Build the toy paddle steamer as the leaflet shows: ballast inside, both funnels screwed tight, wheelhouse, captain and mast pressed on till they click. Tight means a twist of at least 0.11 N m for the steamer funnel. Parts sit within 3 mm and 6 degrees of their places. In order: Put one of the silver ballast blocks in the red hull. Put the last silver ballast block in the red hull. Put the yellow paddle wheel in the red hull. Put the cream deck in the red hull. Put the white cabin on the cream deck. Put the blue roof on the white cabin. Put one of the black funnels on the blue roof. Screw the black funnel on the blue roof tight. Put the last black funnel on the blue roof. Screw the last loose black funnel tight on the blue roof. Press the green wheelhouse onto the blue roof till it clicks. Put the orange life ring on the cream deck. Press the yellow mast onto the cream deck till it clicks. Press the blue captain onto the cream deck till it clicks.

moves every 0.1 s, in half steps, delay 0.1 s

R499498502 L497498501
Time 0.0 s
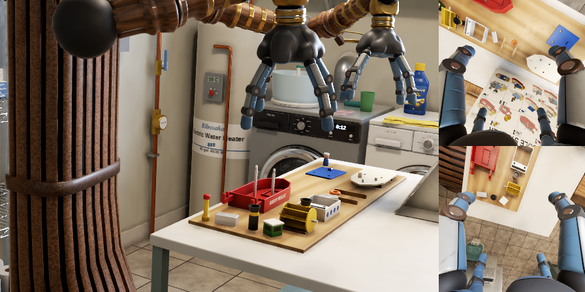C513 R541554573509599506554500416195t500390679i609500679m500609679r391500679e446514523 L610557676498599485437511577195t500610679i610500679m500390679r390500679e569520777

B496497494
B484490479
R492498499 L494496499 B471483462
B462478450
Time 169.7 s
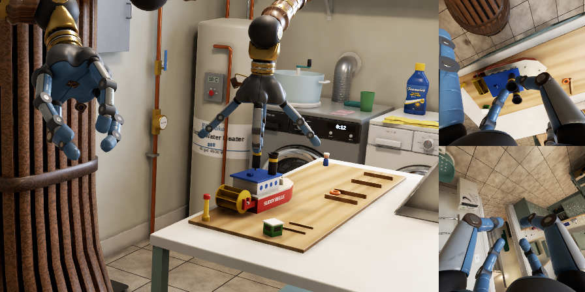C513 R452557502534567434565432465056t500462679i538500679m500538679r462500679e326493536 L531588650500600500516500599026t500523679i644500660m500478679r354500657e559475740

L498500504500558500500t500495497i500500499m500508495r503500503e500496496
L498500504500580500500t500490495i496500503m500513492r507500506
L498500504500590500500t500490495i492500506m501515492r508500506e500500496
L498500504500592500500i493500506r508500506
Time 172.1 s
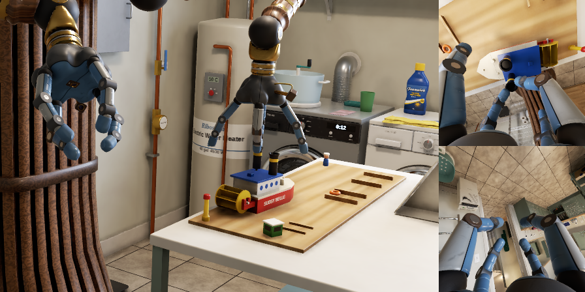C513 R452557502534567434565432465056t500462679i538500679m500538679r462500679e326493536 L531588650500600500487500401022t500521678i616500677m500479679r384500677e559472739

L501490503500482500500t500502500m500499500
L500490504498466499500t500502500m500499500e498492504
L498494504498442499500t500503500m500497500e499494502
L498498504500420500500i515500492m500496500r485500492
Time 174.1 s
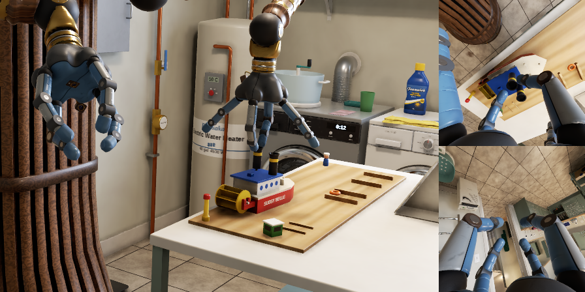C513 R452557502534567434565432465056t500462679i538500679m500538679r462500679e326493536 L531587650500600500532500595035t500527679i646500658m500473679r354500657e559471740

L498498504500410500500e501502498
L498500504500408500500
L501500503500408500500e501502498
L499500502498410499500
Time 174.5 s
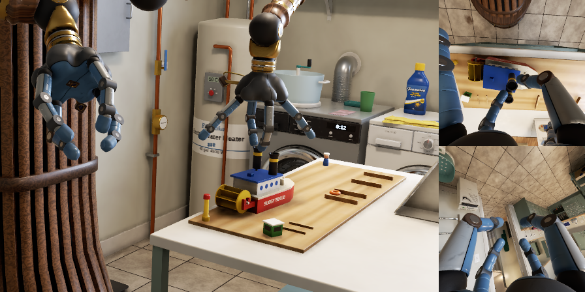C513 R452557502534567434565432465056t500462679i538500679m500538679r462500679e326493536 L531587650500600500462500593035t500527679i646500658m500473679r354500657e559472740

L499498502498410499500e500500500
L498498504500410500500
L500498504500410500500e501502498
L498500504500408500500
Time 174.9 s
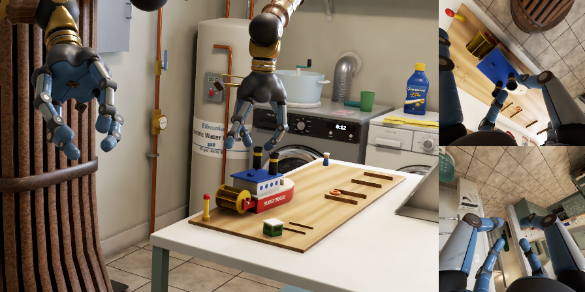C513 R452557502534567434565432465056t500462679i538500679m500538679r462500679e326493536 L531587650500600500411500546035t500527679i646500658m500473679r354500657e559471740

L499502502500408500500e502504496
L499504502498410499500
L498504504498410499500e501504498
L498504504500410500500
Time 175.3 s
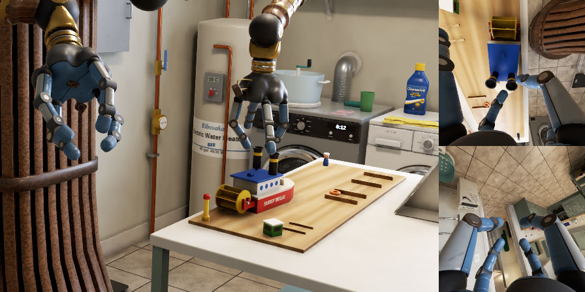C513 R452557502534567434565432465056t500462679i538500679m500538679r462500679e326493536 L531587649500600500403500477035t500527679i646500658m500473679r354500657e559472740

L500504504500412500500e501506494
L498504504498440499500
L499502502498478499500
hold
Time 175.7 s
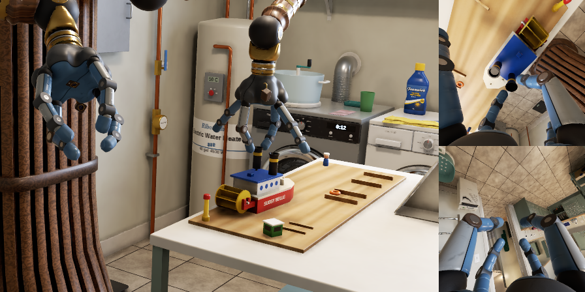C513 R452557502534567434565432465056t500462679i538500679m500538679r462500679e326493536 L531588650500600500434500425035t500527679i646500658m500473679r354500657e559473740

hold
L498498504500504500500t500498500m500502500
L499498502t500495500m500505500
L501498503500504500500t500495500m500505500
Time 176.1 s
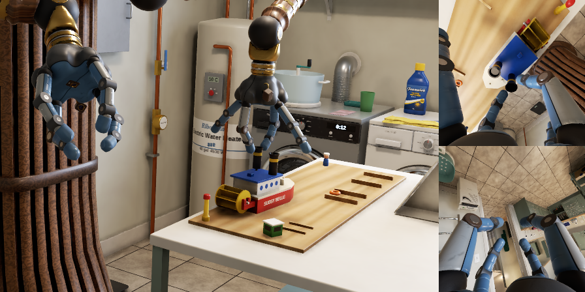C513 R452557502534567434565432465056t500462679i538500679m500538679r462500679e326493536 L531589650500600500434500425034t500527679i646500658m500473679r354500657e559473740

L501498503500508500500t500495500m500506500
L499498502500518500500t500495500m500506500
L499498502500534500500t500499499m500502499
L499500502500560500500t500496497i498500502m501507495r502500502e501498498
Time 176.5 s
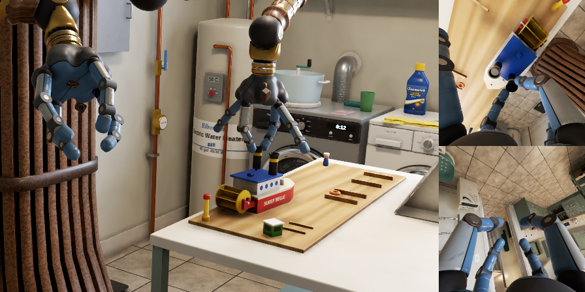C513 R452557502534567434565432465056t500462679i538500679m500538679r462500679e326493536 L531588649500600500428500430025t500522680i646500658m499478680r354500657e559473739

L499500502500584500500t500492495i492500506m501513492r506500505
L499498502500592500500t500490494m502516491r508500506e500498496
L498498504499594502500t500490495i492500506r508500506
L498498504500594500500i492500506r508500506e500500496
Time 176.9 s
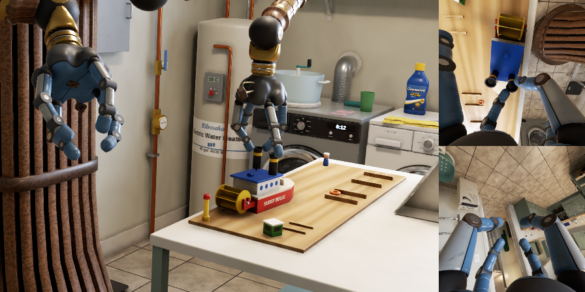C513 R452557502534567434565432465056t500462679i538500679m500538679r462500679e326493536 L531589649500600500402500481023t500521678i639500663m499479679r359500661e559473739

L499498502500594500500t500491496i492500505r508500505e500496496
L499498502500594500500i492500505r508500505
L501498503500594500500i492500505r508500505e501500498
L501498503500594500500t500491495i492500505r507500504
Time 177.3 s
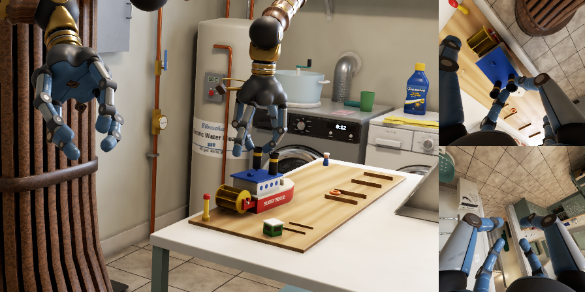C513 R452557502534567434565432465056t500462679i538500679m500538679r462500679e326493536 L531589649500600500414500552022t500521678i630500669m499479678r369500668e559473739

L499498502500592500500i492500504m501514493r507500504e500498496
L498498504500592500500i492500504r507500504
L499498502500594500500i493500504e501498498
L499498502500594500500i495500503r505500503
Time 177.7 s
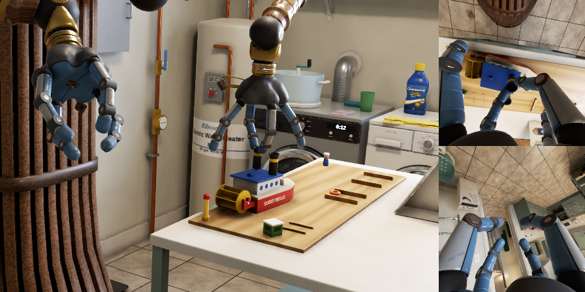C513 R452557502534567434565432465056t500462679i538500679m500538679r462500679e326493536 L531589649500600500470500595022t500521678i621500674m500479679r377500673e559472739

L499498502500594500500r505500503e501498498
L498498504500594500500
L498498504500594500500e500498496
L499498502500594500500
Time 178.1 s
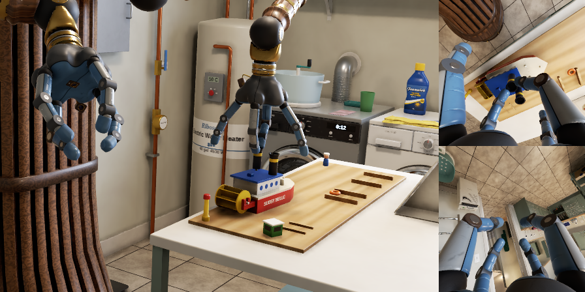C513 R452557502534567434565432465056t500462679i538500679m500538679r462500679e326493536 L531589649500600500541500591022t500521678i616500677m500479679r383500676e559472739

L499498502498594499500e500498496
L498498504498592499500
L498498504500592500500e500500496
L498500504500594500500
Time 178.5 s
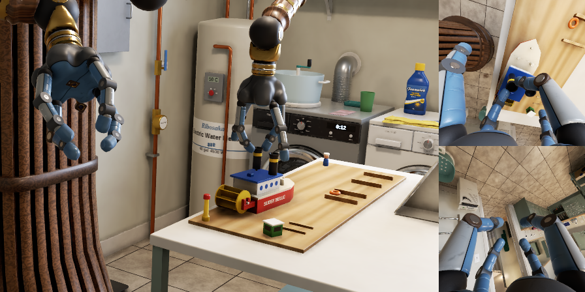C513 R452557502534567434565432465056t500462679i538500679m500538679r462500679e326493536 L532589649500600500591500541022t500521678i616500677m500479679r384500677e559471739

L499498502500594500500e500500496
L499498502500594500500
L498500504500594500500e501500498
L498500504500594500500
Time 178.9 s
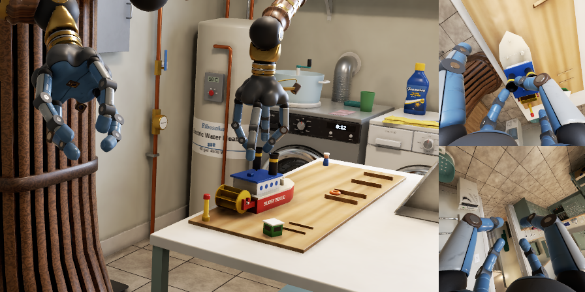C513 R452557502534567434565432465056t500462679i538500679m500538679r462500679e326493536 L532589649500600500598500478022t500521678i616500677m500479679r384500677e559471738

L498498504500594500500e500498496
L498498504500594500500
L498500504500594500500e501500498
L501500503500594500500
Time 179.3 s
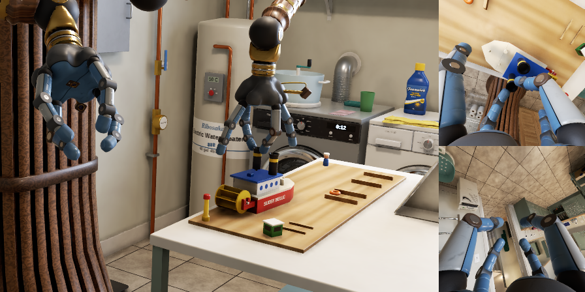C513 R452557502534567434565432465056t500462679i538500679m500538679r462500679e326493536 L531589649500600501558500419022t500521678i616500677m500479679r384500677e559471738

L501498503500584500500e501500498
L498498504499548502500
L498500504500514500500
hold
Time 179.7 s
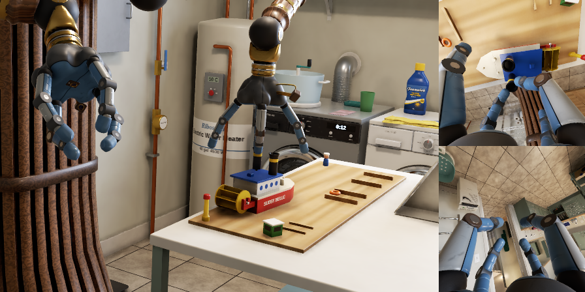C513 R452557502534567434565432465056t500462679i538500679m500538679r462500679e326493536 L531589649500600501495500400022t500521678i616500677m500479679r384500677e559471738

hold
Lt500494497m500510495r501500500
L501498503498496499500t500498499m500503499r501500500
L501496503498494499500t500501500m500499500r499500500
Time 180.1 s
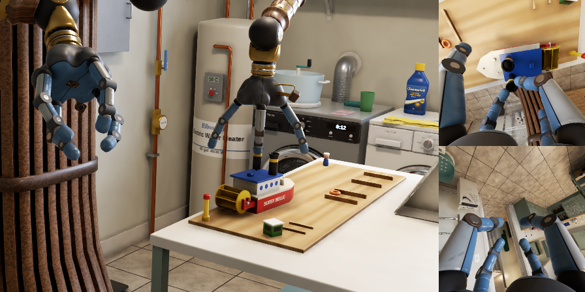C513 R452557502534567434565432465056t500462679i538500679m500538679r462500679e326493536 L531589649500600501495501400023t500521678i616500677m500479679r384500677e559471738

L498494504500494500500t500501500m500499500r499500500
L498490504500482500500t500502500m500498500
L499490502500466500500t500502499m500498499e499494497
L499494502499440502500t500503500i502500499m500496500r498500499e499494497
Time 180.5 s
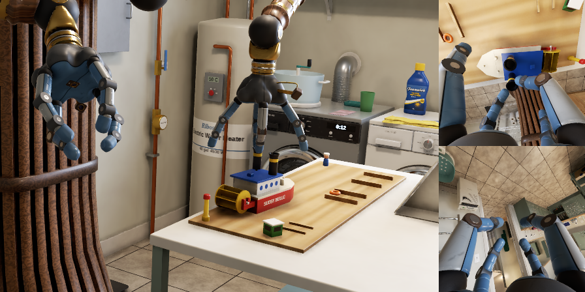C513 R452557502534567434565432465056t500462679i538500679m500538679r462500679e326493536 L531588649501600500507500400027t500523679i616500677m500477679r383500677e558470738

L499496502500416500500t500503500i515500492r485500492
L500498504500408500500i517500491r483500490e500502496
L498500504500406500500i519500488r480500487
L499498502500406500500i515500489m500499500r485500489e501502498
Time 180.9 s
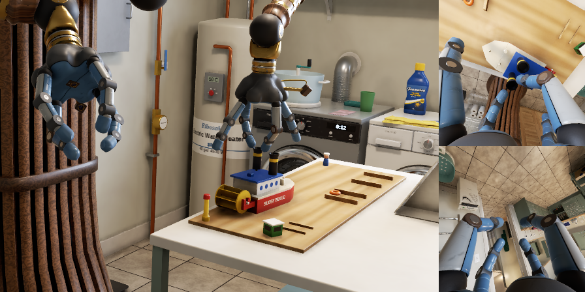C513 R452557502534567434565432465056t500462679i538500679m500538679r462500679e326493536 L532587649500600500557500418033t500526678i628500671m500474679r372500671e558469738

L499498502500406500500i512500490r488500491
L498498504500406500500i508500493r493500494e500502496
L498500504500406500500i505500496r496500497
L499500502500408500500r498500498e500498496
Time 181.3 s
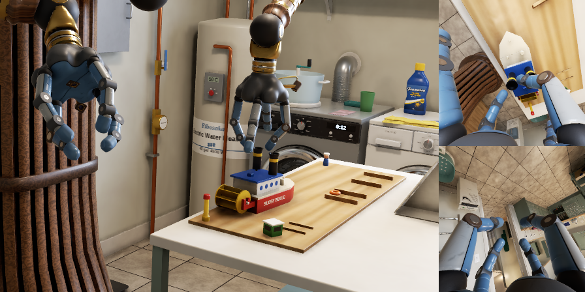C513 R452557502534567434565432465056t500462679i538500679m500538679r462500679e326493536 L531587649500600500599500486034t500527678i644500659m500473679r356500659e558469739

L499498502500408500500
L499498502500406500500e501500498
L500498504500406500500r497500497
L500498504500406500500r497500497e500502496
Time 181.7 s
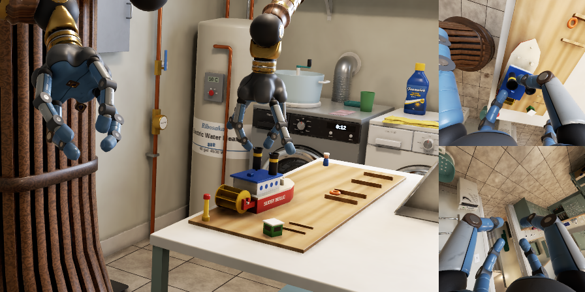C513 R452557502534567434565432465056t500462679i538500679m500538679r462500679e326493536 L531587649499600500588500548034t500527678i646500657m500473679r358500661e558469738

L498500504500406500500
L499500502500408500500e500498496
L499498502500408500500r497500497
L499498502500406500500e500498496
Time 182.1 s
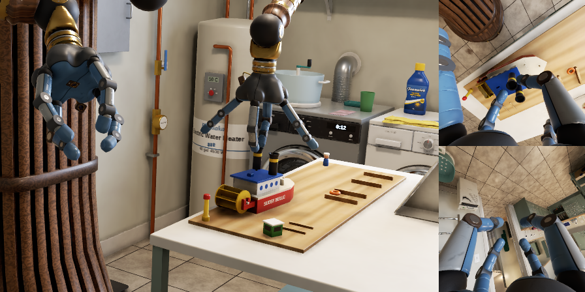C513 R452557502534567434565432465056t500462679i538500679m500538679r462500679e326493536 L532587649500600500525500597034t500527678i646500658m500473679r359500662e558469738

L498500504500406500500r497500497
L500498504500408500500r497500497e500498500
L500498504500408500500r497500497
L498498504500406500500r494500494e500500496
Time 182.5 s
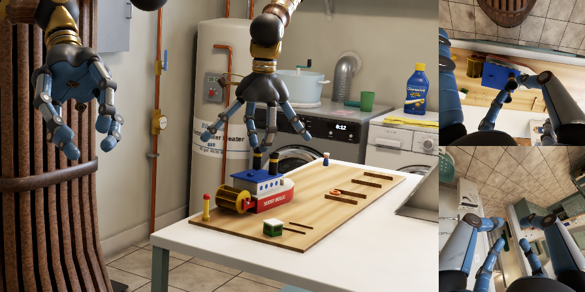C513 R452557502534567434565432465056t500462679i538500679m500538679r462500679e326493536 L532587649500600500454500589034t500527678i646500658m500473679r361500663e558468738

L498500504500406500500
L499500502500406500500e501500498
L499500502498406499500
L499498502498408499500e500502496
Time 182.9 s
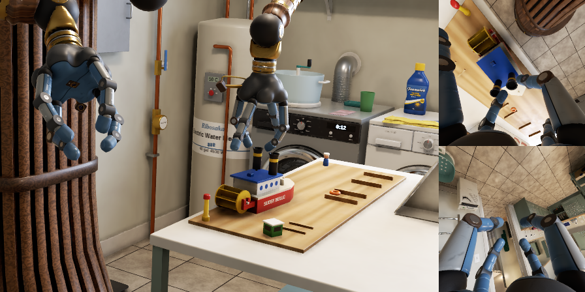C513 R452557502534567434565432465056t500462679i538500679m500538679r462500679e326493536 L532587649500600500407500535034t500527678i646500658m500473679r360500663e558468738

L498500504500408500500
L498502504500410500500e501502494
L498506504500410500500
L498506504500410500500e501502494
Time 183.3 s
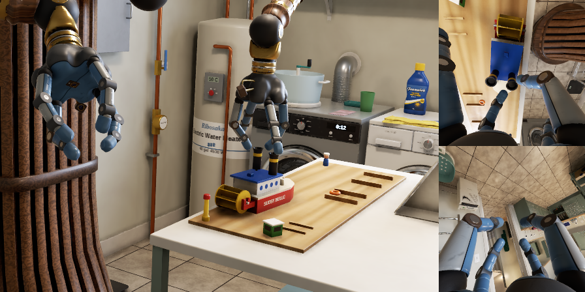C513 R452557502534567434565432465056t500462679i538500679m500538679r462500679e326493536 L531587649500600500403500474034t500527678i646500658m500473679r360500663e558468738

L498506504500416500500
L499502502498446499500
hold
L500498504500498500500
